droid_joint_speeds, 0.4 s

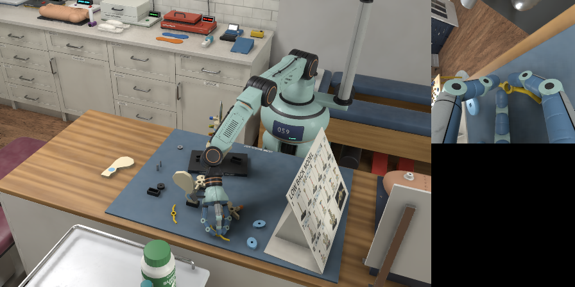R joints 14 77 37 62 38 94, 838 -74 34, 67 38 -64, -56 -31 -77, 15, tips 0 -14 145, 15 7 145, -15 7 146. Torso joints 321. Base. Camera 1747 229 1054, -77 -28 -57, -36 93 3

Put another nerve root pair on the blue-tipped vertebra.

[0.00, -0.17, 0.12, -0.05, 0.02, 0.06, 1.00, 0.000, 0.000, 0.000, 0.000, 0.000, 0.000, 0.000, 0.000, 0.000, 0.000, 0.000, 0.000, 0.000]
